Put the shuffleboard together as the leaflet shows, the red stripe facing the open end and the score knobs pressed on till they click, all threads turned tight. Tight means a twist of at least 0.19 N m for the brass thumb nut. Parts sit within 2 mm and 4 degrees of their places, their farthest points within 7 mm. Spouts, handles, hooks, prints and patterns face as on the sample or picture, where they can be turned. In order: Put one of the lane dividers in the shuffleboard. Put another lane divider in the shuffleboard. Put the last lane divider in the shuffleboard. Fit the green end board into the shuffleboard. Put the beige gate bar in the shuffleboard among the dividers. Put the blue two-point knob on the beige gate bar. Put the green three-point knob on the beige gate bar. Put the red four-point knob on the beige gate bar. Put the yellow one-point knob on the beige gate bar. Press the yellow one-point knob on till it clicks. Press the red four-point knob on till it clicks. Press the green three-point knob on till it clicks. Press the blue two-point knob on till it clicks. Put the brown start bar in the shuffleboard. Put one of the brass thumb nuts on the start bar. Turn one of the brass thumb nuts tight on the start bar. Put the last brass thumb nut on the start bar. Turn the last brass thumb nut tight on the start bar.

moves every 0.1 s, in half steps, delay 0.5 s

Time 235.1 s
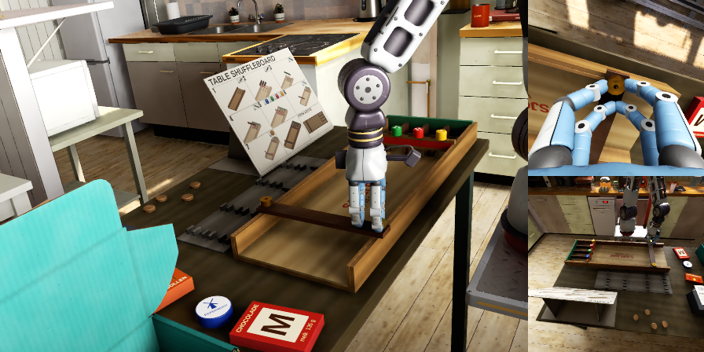C522 R533614460499600500461499408018t518483645i518517646m482503645r482494645e598482462

R520500497500624500500
R518498493500626500500
R517500490500626500500
R515500486500624500500
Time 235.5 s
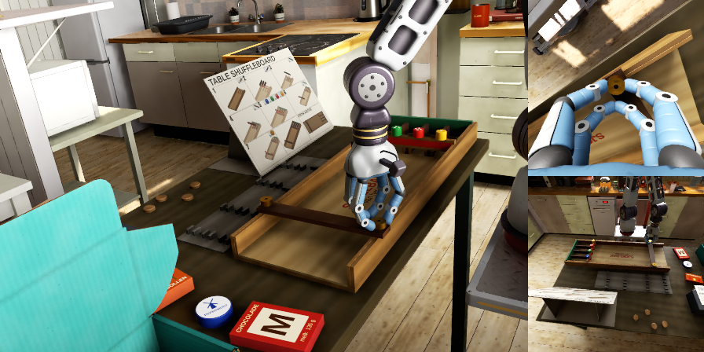C522 R536614462499600500405499470018t518484645i518517646m482503645r482494645e600482463

R512500484500624500500
R506500482500624500500
R504498481500620500500
R502500484499600502500
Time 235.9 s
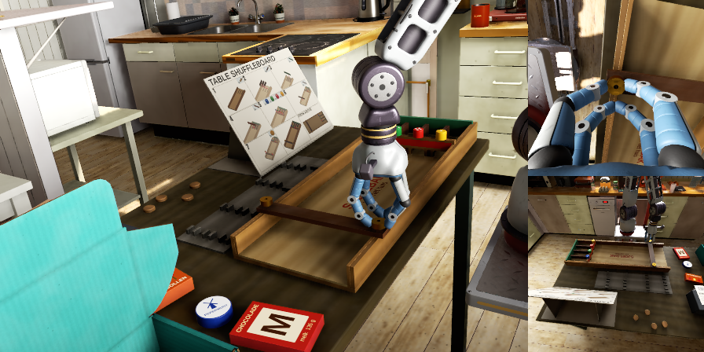C522 R540615462499600500415499553018t518484645i518517646m482503645r482494645e603481463

R500500487499578502500
R499498492498558499500
R498498493498544499500
R499500494500526500500
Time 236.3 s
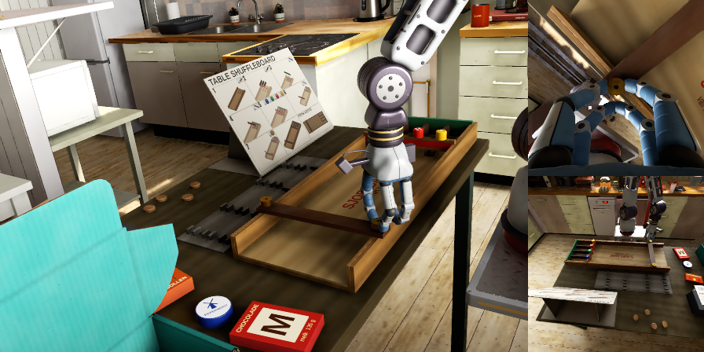C522 R541615458499600501484499599018t518484645i518518646m482503645r482494645e604481462

hold
R501498498500504500500
hold
hold
